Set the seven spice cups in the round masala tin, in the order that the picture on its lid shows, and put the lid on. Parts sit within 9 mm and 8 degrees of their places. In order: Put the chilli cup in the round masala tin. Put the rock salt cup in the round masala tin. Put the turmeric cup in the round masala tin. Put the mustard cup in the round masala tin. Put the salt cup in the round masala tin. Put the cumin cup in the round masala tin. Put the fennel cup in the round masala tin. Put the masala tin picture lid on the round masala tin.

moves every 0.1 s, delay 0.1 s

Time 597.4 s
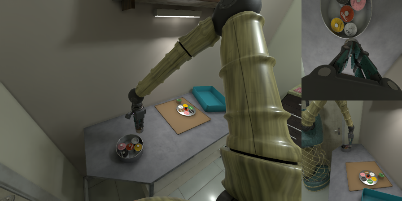C535 R479639376501600500455500589009e561494353

R456507482
R465511486
R477514490
R490510496
R498504500
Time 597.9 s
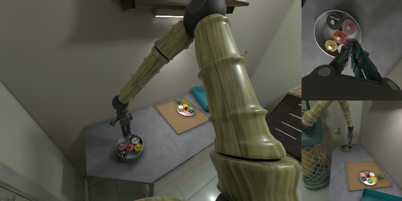C535 R461644368501600500455500589009e540496354

R501501500
hold
hold
hold
hold
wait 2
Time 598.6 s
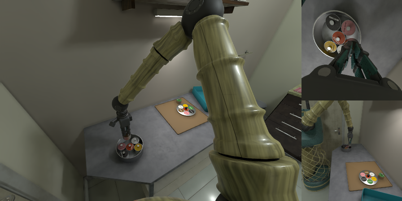C535 R460645368500600500455500589009e538497355

R499499500
hold
R499499500
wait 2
R500505499
R499511500
R499519500e493512508
R499524500e490515510
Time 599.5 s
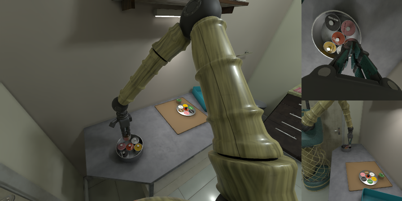C535 R460647369500600500455500589009e536498355

R500526500e486514508
R500524500e485512506
R499520499e487510505
R500514500e491507503
R500508500e495504502
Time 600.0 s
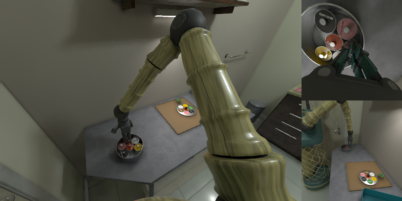C535 R460660369501600500455500589009e530505360

R500504499500500500513e497502501
Re499500500
hold
hold
hold
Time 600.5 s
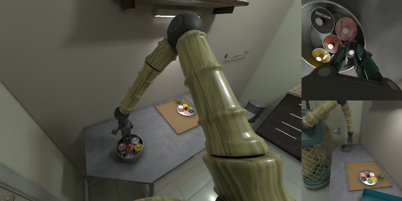C535 R460663368500600500455500589022e528506360

hold
R500486500
R501473502500500500524
R509464509
R519464519
R529474530
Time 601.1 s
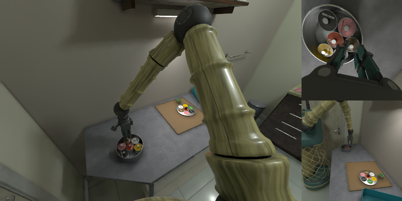C535 R463651371500600501455500589046e541500357

R535488537
R538497541e545511508
R538500540
R538500540
R538500540
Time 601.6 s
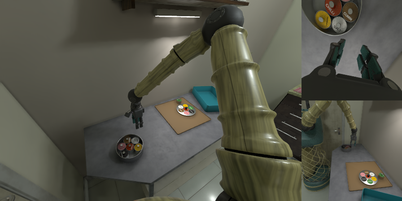C535 R480646389500600500455500589046e560503359

R537500540e535514503
R538501540e534516503
R538501540
R538500540
R537499539
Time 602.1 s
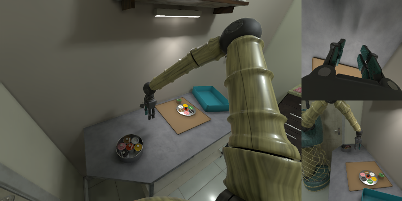C535 R501646411500600499455500589046e579511361

R537500539e524516502
R537500540e523518502
R538501540e519517502
R538500540e516516502
R537499540e514517503
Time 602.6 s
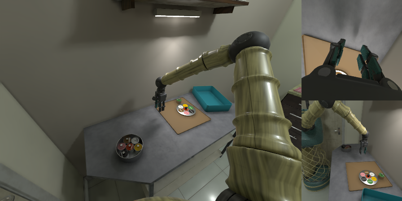C535 R522646433500600499455501589046e591520362

R537500539e511518504
R537500539e509517504
R538500540e507519506
R538500540
R537500539
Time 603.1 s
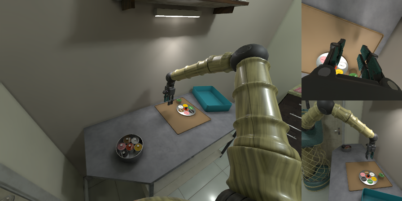C535 R546646457500600499455501589046e598533365

R537500539
R537501540
R537502540
R536504538e490531513
R533508535e488534513
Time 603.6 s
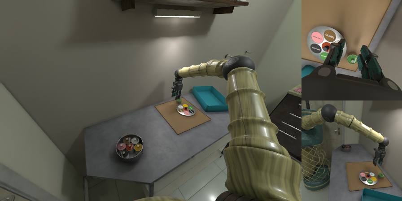C535 R567647479500600499455501589046e594547371

R524514526
R514516517
R506512508
R501504502
hold
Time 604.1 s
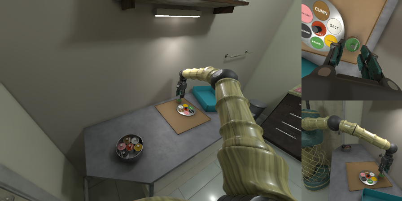C535 R577654489500600499455501589046e590559375

hold
R498499500
hold
hold
hold
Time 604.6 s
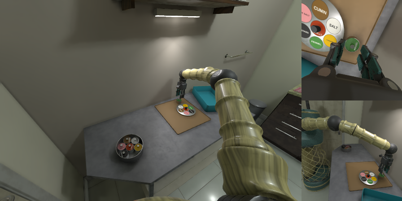C535 R576654489500600500455500589046e589558375

hold
hold
R499499499
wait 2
R499509500
R498519500
R499522500
R500517500
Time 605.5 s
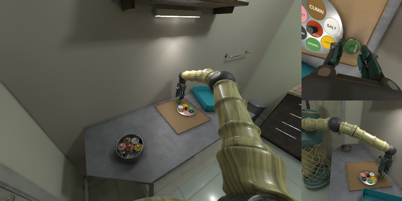C535 R576659489500600500455500589046e589561376

R500508499
hold
hold
R499499499500500500460
R499500499500500500460
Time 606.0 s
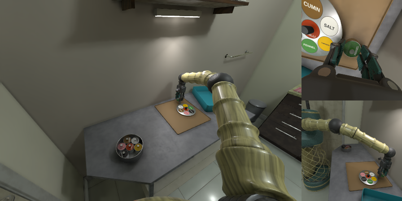C535 R576663489500600500455500589042e588563377

R499499500500500500460
R500499500500500500479
R499499499
hold
hold
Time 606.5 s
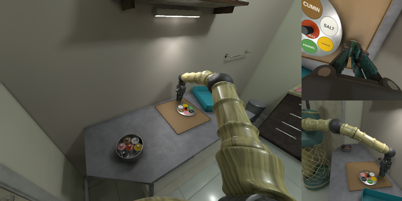C535 R576663489500600500455500589009e588563377

hold
R500486500
R499472499
R495458493
R489453485e515463488
R481458473e522459483
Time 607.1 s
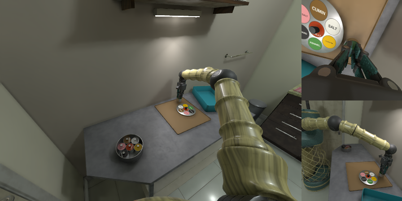C535 R575653488500600500455500589009e590556375

R474470463
R470483457
R468492454
R467497453
R466499453e511479486
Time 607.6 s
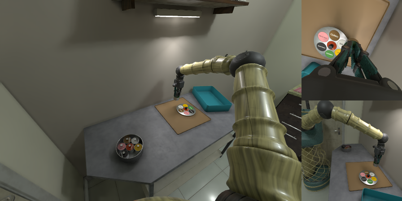C535 R562639469500600501455500589009e601535365

R466499453e509481487
R467499452e506481488
R468499453e502481489
R466499453e499482491
R467499453e497482492
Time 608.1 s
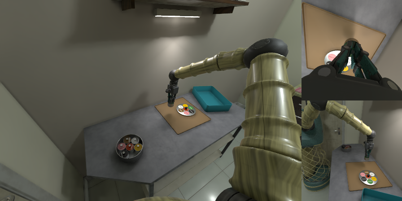C535 R542639441500600500455500589009e605521356

R467500453e494482493
R467500453e491483494
R466499453e489483495
R466499453e487483496
R467499453e484483496
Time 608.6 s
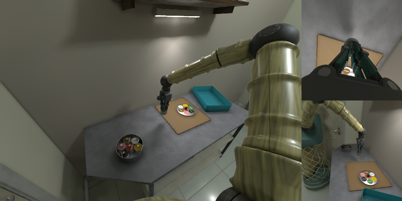C535 R526639419500600500455500589009e601513353

R467500453e482483497
R468500454e479483498
R467499454e476483498
R466499453e474484498
R467499453
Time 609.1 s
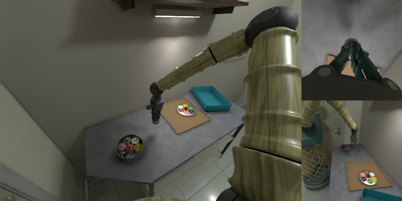C535 R508639394500600500455500589009e590503352

R467499453
R467499454
R467499454e465486497
R467500454e465488497
R467501454
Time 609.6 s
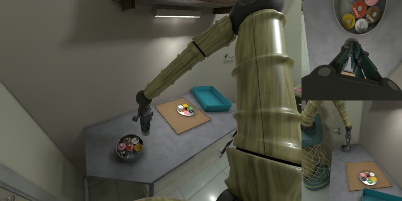C535 R489638366501600500455500589009e566491349

R469504455
R470507458
R476512467e461498499
R485514479e471503503
R493511490e484504503
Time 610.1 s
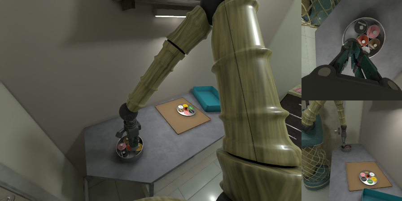C535 R474642345501600500455500589009e543487347

R497505497e494502502
Re499501501
hold
hold
hold
hold
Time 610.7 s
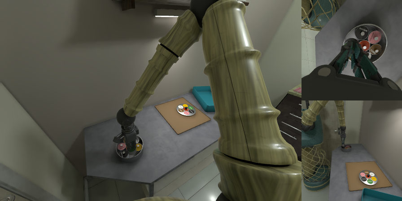C535 R472645343500600500455500589009e541488347

R501500501
hold
R500500500
hold
hold
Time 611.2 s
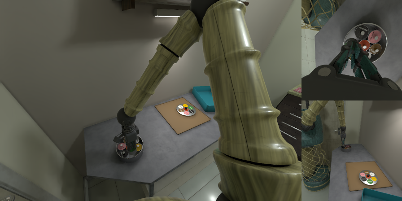C535 R473645344500600500455500589009e541488348

R500505500
R501512500
R500519500
R500524500
R500527499
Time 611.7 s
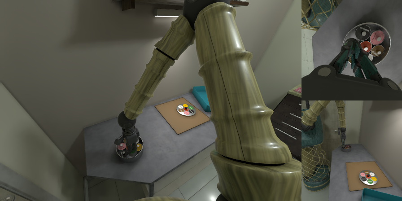C535 R473653344500600500455500589009e534491350

R500525500
R500520500
R500514500
R500508499
R500504499500499500513
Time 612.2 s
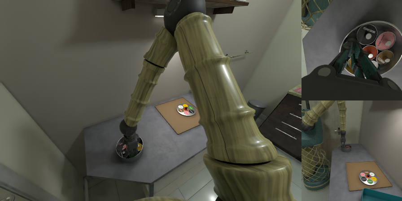C535 R473662344500600500455500589009e524495351

hold
hold
hold
hold
hold
R500487500e518495500
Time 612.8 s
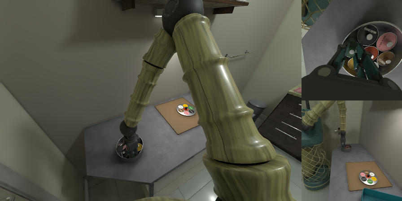C535 R473663344500600500454500589022e523496351

R501473502500500500534
R509464509
R518463518
R528474528e563496502
R535488535e560506506
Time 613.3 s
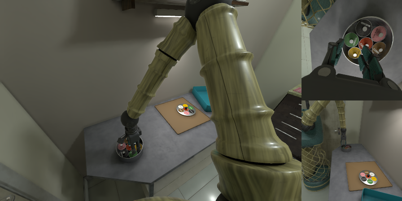C535 R478647349500600500454500589056e549490350

R537497538e554510505
R538500539e549511503
R538500539e546512502
R538500539e543512501
R538501539e541513500
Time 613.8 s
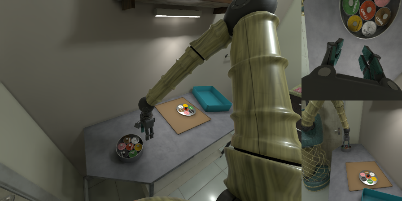C535 R497645368500600499454501589056e572495351

R538501539e539514498
R538501539e536514497
R538500539e534514497
R538500539e532514497
R538501539e530515497
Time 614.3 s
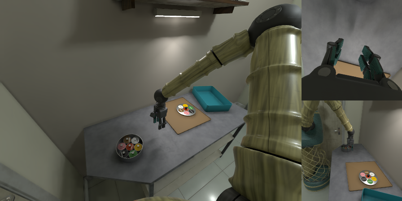C535 R520646391500600499454501589056e598506350

R538501539e527516497
R538500539e524516497
R537500539e522516497
R537500539e520516498
R537500538e517516499
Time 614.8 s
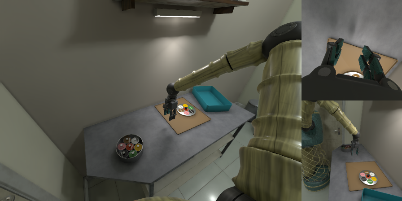C535 R541646412500600499454501589056e612515348

R538500538e514515500
R538501538e512516502
R537501539e510517503
R537500539e508517504
R537500539e505516505
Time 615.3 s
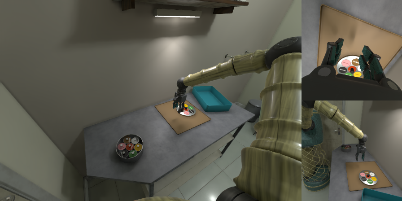C535 R562647433500600499454501589056e619525349

R538501539e503517507
R537504537e501518508
R534509536e498520510
R531515532e495521512
R521520522e495519511
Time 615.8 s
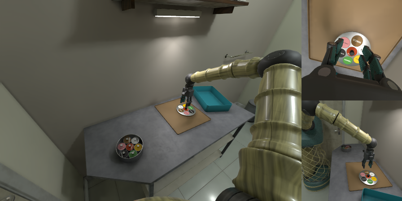C535 R581649452499600499454501589056e619534353

R512521513
R504514505
R500505501
hold
hold
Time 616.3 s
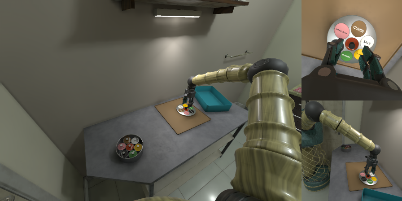C535 R588658458500600499454501589056e617541358

hold
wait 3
R499498499
hold
R499499499
hold
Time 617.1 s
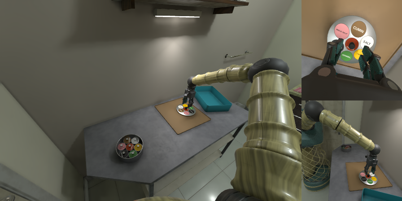C535 R588658458500600499454501589056e617541357

hold
R499506499
R499514499
R499520499
R499522499
R499518499
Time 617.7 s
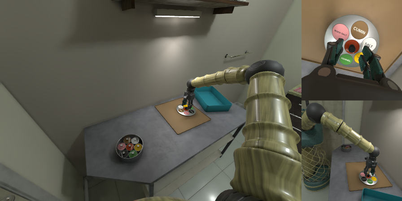C535 R588666458500600499454501589056e616544360

R499512499
R499505499
hold
hold
R500499500501500500460
R500499500501500500460
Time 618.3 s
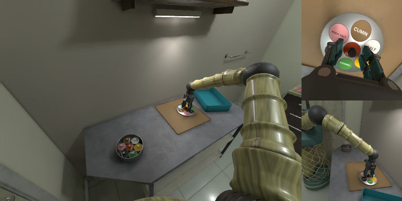C535 R587669458500600499454501589056e615546361

R499499499500500500460
R499499499500500500465
hold
hold
hold
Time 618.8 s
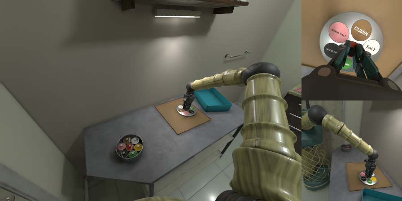C535 R588669458500600500454500589018e616546360

hold
R499487500
R499474499500501500500e505488493
R498459498500506500500e506480489
R495451495500511500500e505475488
R482456485500513500500e503471487
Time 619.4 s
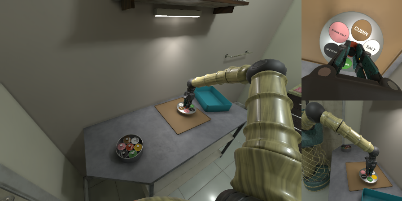C535 R587657457500600500460499591018e618538356

R469469474499514499500e499471488
R461483467499514499500
R457492465499514500500
R457497464499514501500
R458499464500514501500e486477496
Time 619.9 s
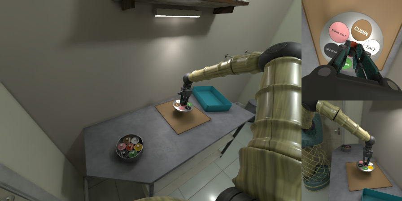C535 R572645444501600500482500598018e616525352

R458499463500513500500e483478498
R457498463499513500500
R456498464499514500500
R457498464499514500500
R458499463500513501500e472478499
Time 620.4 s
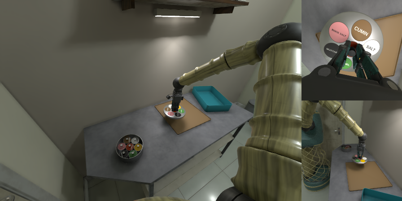C535 R546645423501600500511500599018e601509350

R458499463500514501500e470479499
R458498464499514501500e465479500
R457498464499513500500e461479499
R457499464500513500500e458479498
R458499464500514500500
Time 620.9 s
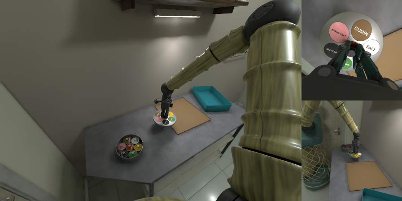C535 R526645406500600500534500594018e585499350

R458498464499514501500
R458499464499513501500
R458499464500513500500e451484492
R458499464500513500500e450485490
R457499464499514501500
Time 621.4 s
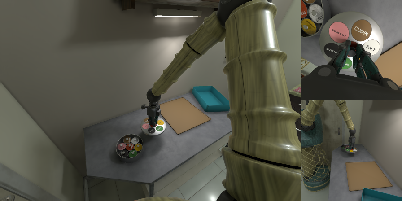C535 R501645385501600500559499580018e552486346

R459499465499514500500
R459499465500513500500
R459499465500513501500
R459501465500513501500
R462505468499512500500e456499485
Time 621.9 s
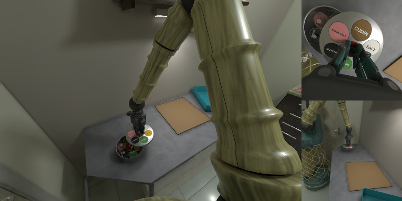C535 R478645366500600500578499562018e523481336

R470510475499507500500e466505493
R480512483
R490508492
R497503498
R500501500
